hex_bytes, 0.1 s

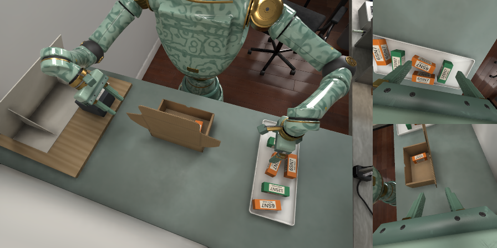R -272 591 363, 54 82 -19, -32 -1 -95, 50. L 295 695 242, 0 100 0, 28 0 96, 110. Base. Camera 820, -3 90 43, 100 4 0

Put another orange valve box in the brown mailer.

8008008008008008008B36CA7B280E8057FD7D4000800800800
